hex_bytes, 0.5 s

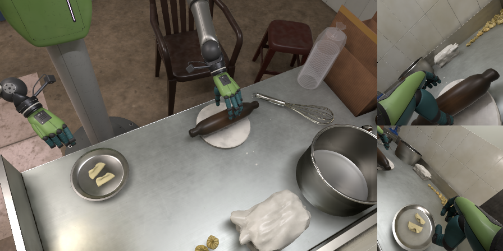R -341 815 457, 28 93 -23, 74 -36 -57, 13, tips 17 27 106, 17 67 107, 6 43 74, -10 40 66, -22 39 60. L 181 876 653, 16 95 -28, -44 32 84, 84, tips 15 4 124, 21 -95 126, 4 -96 126, -13 -96 122, -28 -95 107. Camera 978, 4 83 55, 100 -5 0

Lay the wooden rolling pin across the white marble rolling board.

800800800800800800DD180080080080080080080080080080080080080080080070DA8841E800800800248800800800800800800800800800800800800800800800
